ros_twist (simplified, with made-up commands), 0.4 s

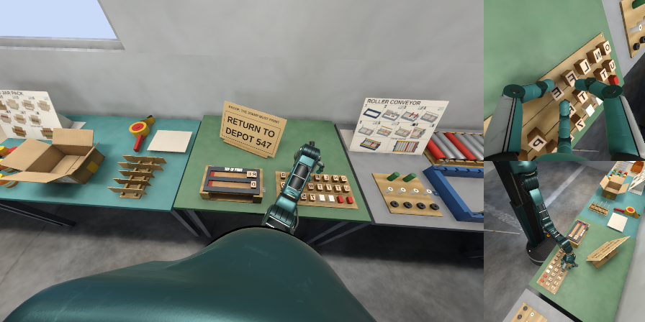R 601 -194 880, 11 -53 -84, -76 -59 27, 40, tips 0 -28 152, 24 14 152, -24 14 153. Base. Camera 101 20 1554, 57 16 -81, 27 -96 0

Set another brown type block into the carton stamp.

twist: {linear: {x: 0.000, y: -0.002, z: -0.036}, angular: {x: 0.00, y: 0.00, z: 0.02}}
gripper: {position: 0.040}
thumb: {thumb_x: 0.000, thumb_y: 0.000, thumb_z: 0.000}
index: {index_x: 0.000, index_y: 0.000, index_z: 0.000}
middle: {middle_x: 0.000, middle_y: 0.000, middle_z: 0.000}
cmd_vel: {linear: {x: 0.000, y: 0.000}, angular: {z: 0.000}}
